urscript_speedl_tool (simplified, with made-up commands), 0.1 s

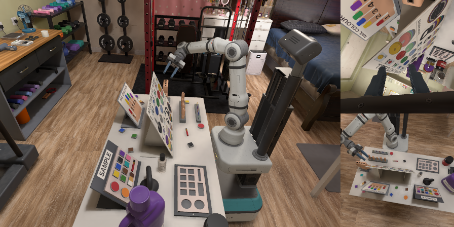R 20 551 1151, -41 42 -81, 86 48 -19, 40. Camera 1607, 3 59 81, 100 -5 0

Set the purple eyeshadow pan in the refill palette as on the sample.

speedl(in_tool([0.134, -0.069, 0.010, -0.29, 0.38, -0.88]), a=5)
rq_move(162)
